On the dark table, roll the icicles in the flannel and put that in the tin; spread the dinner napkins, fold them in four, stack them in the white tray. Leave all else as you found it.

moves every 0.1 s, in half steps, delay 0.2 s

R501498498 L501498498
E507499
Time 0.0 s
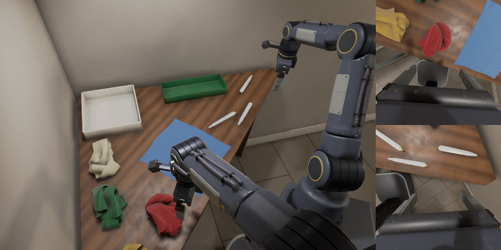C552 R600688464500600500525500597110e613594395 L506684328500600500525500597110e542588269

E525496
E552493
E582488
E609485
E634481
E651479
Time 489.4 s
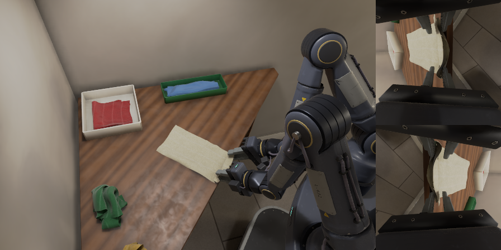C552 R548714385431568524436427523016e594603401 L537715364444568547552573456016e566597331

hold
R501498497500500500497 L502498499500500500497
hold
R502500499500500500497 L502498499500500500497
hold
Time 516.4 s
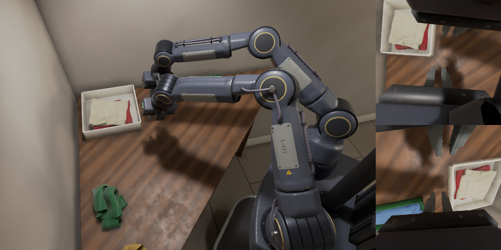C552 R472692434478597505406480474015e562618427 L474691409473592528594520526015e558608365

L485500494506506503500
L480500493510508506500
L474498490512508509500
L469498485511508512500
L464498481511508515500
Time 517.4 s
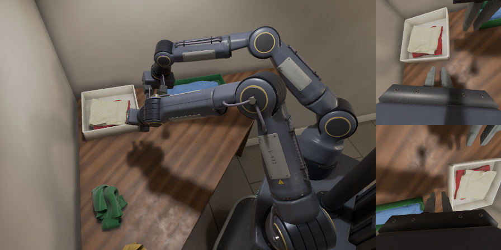C552 R472692434478597505406480474015e562618427 L457691400458579546591538518015e542600351

L454494422490498526500
L460496415484496525500
L467496404480492522500e470482439
L477494396479488516500e476480433
L485490394483482507500e479480425
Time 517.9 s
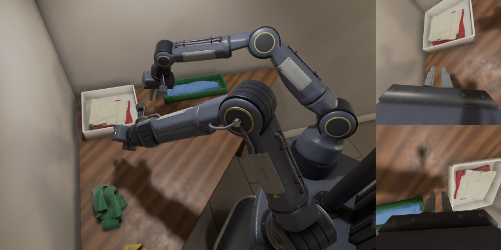C552 R472692434478597505406480474015e562618427 L444690378439571536579560516015e532594333

L486492389490470499500e478484419
L487504390492462490500
L492514390492458482500
L505520401494460473500
L521520415498464467500
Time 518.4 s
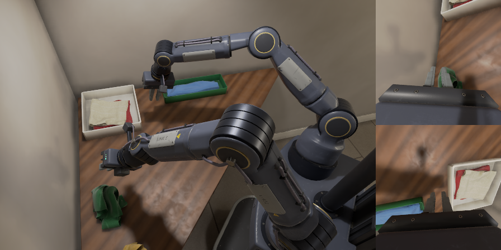C552 R472692434478597505406480474015e562618427 L440689351435575512574560529015e528591317

L536520429501472465500
L543518442503478464500
L541514454505482463500
L536510466507488467500
L533506477509492472500e487514459
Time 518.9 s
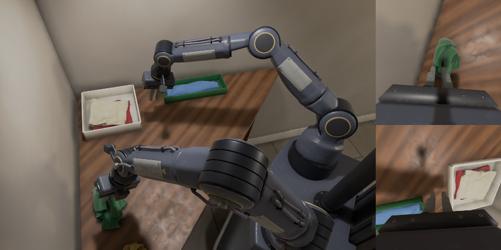C552 R472692434478597505406480474015e562618427 L447695330460592496578536551015e523592300

L530500483510494476500
L524496489510496481500
L519496496508498486500
L514496497506500490500
L508498498503500494500
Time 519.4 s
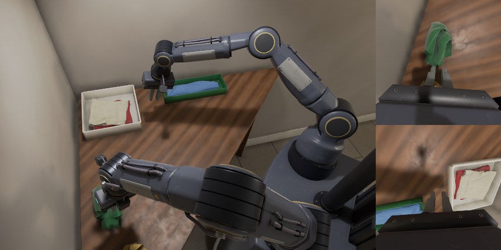C552 R472692434478597505406480474015e562618427 L455696325483599503581512558015e521594290

L504498500
L503498501
hold
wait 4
L502500503
hold
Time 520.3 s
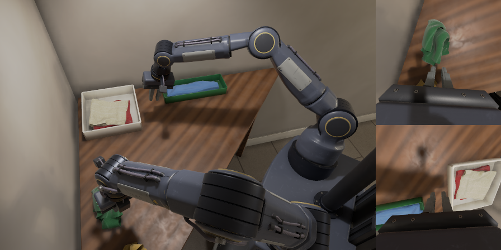C552 R472692434478597505406480474015e562618427 L456696325487599505581508558015e521595288

L503498501
hold
R503498501500500500519 L502498499500500500521
R512494500498502501500 L500500500500498500500
R524490503494508501500 L500506500
R545482507488514502500 L500512500500494500500
